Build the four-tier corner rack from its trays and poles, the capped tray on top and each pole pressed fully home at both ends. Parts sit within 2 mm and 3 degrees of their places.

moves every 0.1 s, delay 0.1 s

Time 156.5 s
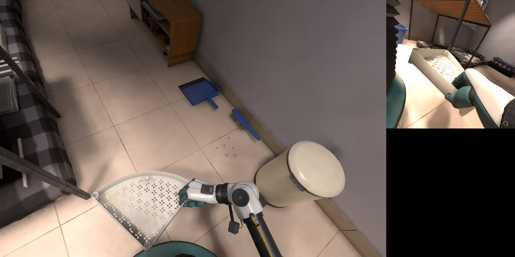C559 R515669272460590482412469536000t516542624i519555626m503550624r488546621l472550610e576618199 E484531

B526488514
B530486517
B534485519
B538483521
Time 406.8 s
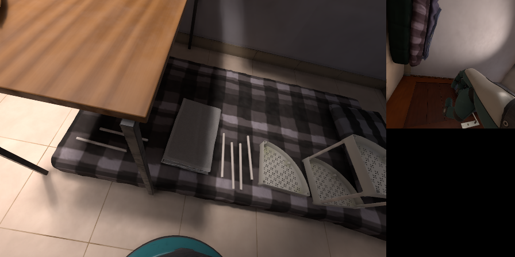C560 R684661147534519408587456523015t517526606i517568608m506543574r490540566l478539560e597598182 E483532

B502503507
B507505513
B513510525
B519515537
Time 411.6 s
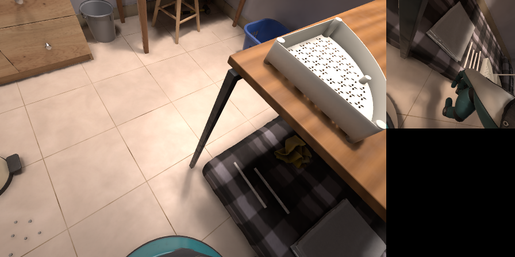C560 R612681172476591466586536536015t517526606i517568608m506543574r490540566l479539560e601551155 E483532

R455484532508493513500
R458483534509491511500
R459483537510489510500
R462485541511488507500
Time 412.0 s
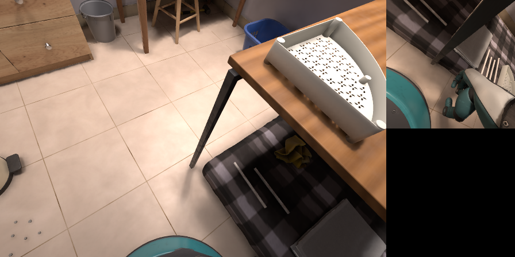C560 R594674186465590474575544550015t517526606i517568608m506543574r490540566l478539560e601547155 E483532

R465486544512486505500
R472489546512485501500
R480493547512484498500
R488498548512485494500
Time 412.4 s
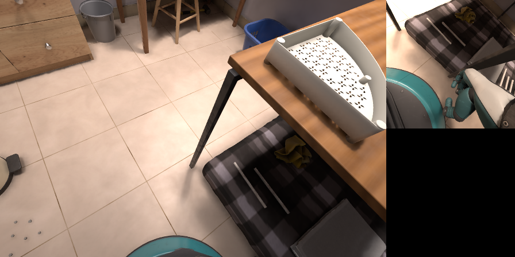C560 R581670205465592481560537570015t517526606i517568608m506543574r490540566l479539560e601551155 E483532

R495502548512486492500
R503507549511488489500
R510511550511490487500
R515514550510493485500
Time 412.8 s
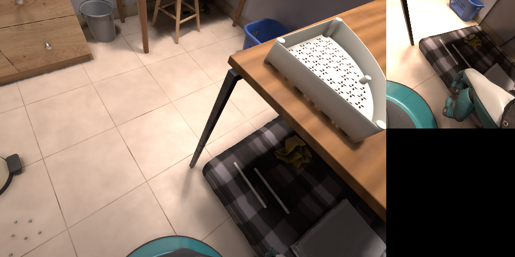C560 R581672226480598491549518586015t517526606i517568608m506543574r490540566l479539560e601565159 E483532

R520517549509496485500
R523518547507499486500
R525520546505501486500
R526521545504504488500
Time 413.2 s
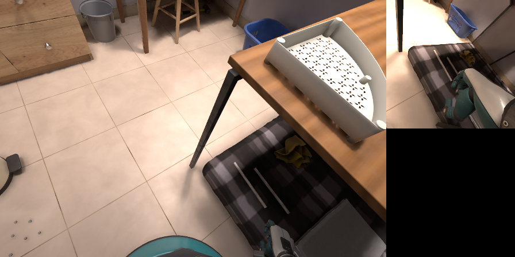C560 R591680246501600501546499589015t517526606i517568608m506543574r490540566l479539560e599583166 E483532

R527522545504506490500
R528524544503509492500
R527526542501512494500
R525529542501515497500
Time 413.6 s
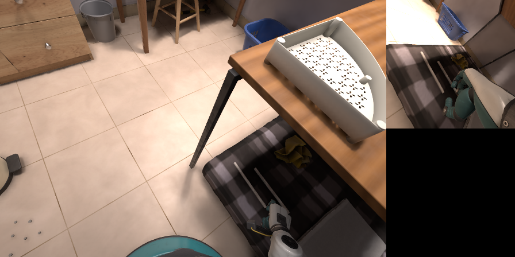C560 R603690264514599504553489584015t517526606i517568608m506543574r490540566l478539560e593600180 E483532

R522531541500517500500
R517532536500518503500
R511531532500518506500
R504528526501517508500
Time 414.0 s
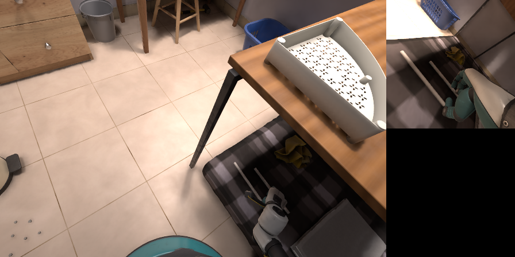C560 R612704280513599500572490569015t517526606i517568608m506543574r490540566l479539560e584614199 E483532

R499523521501515508500
R497517514500512507500
R497511509500509505500
R498505504500505503500
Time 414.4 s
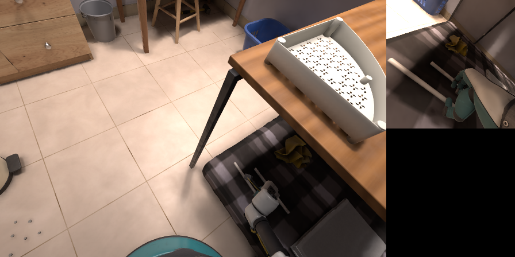C560 R611713288502600500585499553015t517526606i517568608m506543574r490540566l479539560e578619211 E483532

hold
hold
hold
hold
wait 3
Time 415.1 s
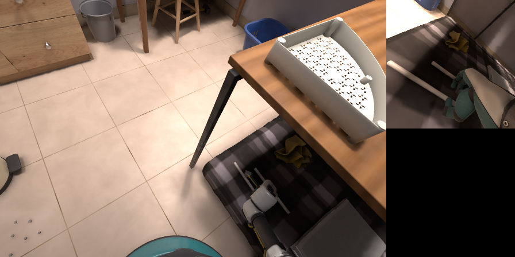C560 R611715289500600500586500550015t517526606i517568608m506543574r490540566l479539560e578619212 E483532

hold
R501508499
R500518499
R499522499
R499518499
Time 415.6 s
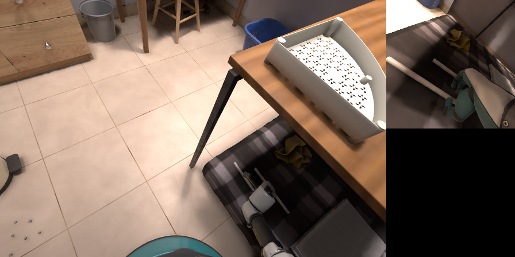C560 R611721289500600500586500550015t517526606i517568608m506543574r490540566l479539560e574620217 E483532

R500514499
R499510499
R499505500
hold
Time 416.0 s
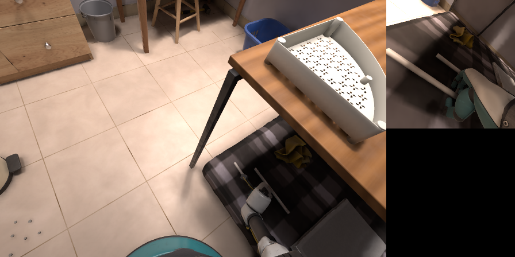C560 R611726289500600500586500550015t517525606i517568607m506543574r490540566l479539560e572621223 E483532

hold
Ri500500501
Rt501505500i501496501
hold
Ri500496501
Ri500496501
